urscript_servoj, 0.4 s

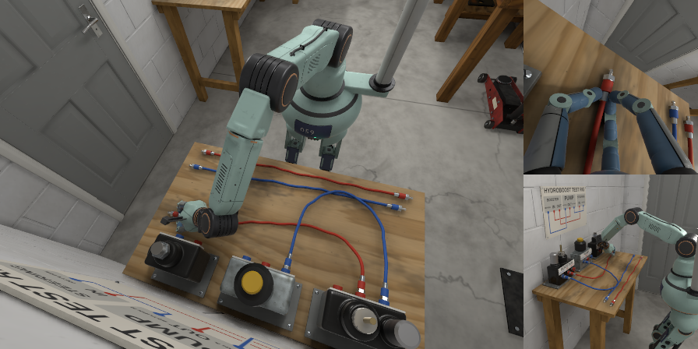R joints 14 61 70 121 -60 27, 558 -337 896, -15 -75 -65, -99 9 13, 7, tips 0 -23 146, 7 2 148, -5 2 147. Torso joints 312. Base. Camera 740 57 1631, -45 -22 -86, -29 95 -8
servoj([0.2392, 1.0626, 1.2197, 2.1035, -1.0557, 0.4663])
rq_move(242)
set_thumb([0.000, -0.023, 0.146])
set_index([0.007, 0.002, 0.148])
set_middle([-0.005, 0.002, 0.147])
set_torso([0.312])
set_base([0.000, 0.000, 0.0000])

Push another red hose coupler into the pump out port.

servoj([0.2402, 1.0645, 1.2174, 2.1048, -1.0563, 0.4645])
rq_move(174)
set_thumb([0.000, 0.008, 0.127])
set_index([-0.034, -0.019, 0.106])
set_middle([0.034, -0.019, 0.106])
